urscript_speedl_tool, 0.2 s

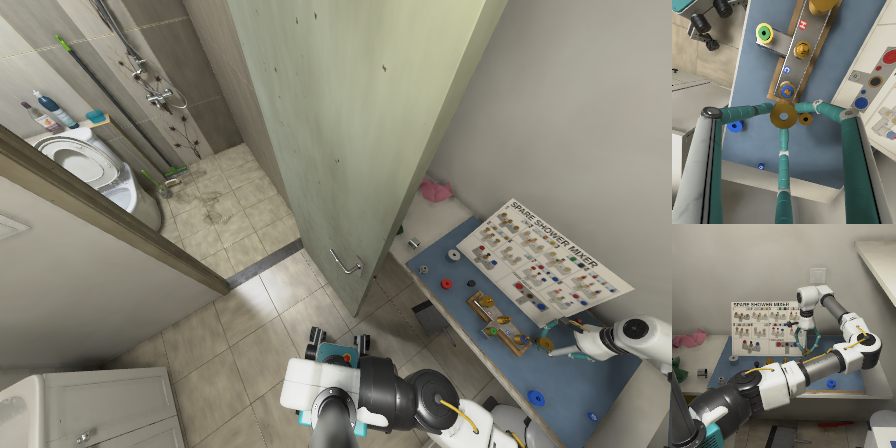R 681 833 35, 0 100 0, 92 0 40, 37, tips 0 -25 198, 21 13 199, -22 13 199. Base. Camera 1831, -1 86 51, 100 1 0

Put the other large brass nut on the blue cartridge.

speedl(in_tool([0.027, -0.001, 0.067, 0.00, -0.02, -0.56]), a=5)
rq_move(222)
set_thumb([0.000, 0.000, 0.000])
set_index([0.000, 0.000, 0.000])
set_middle([0.000, 0.000, 0.000])
set_base([0.000, 0.000, 0.00])
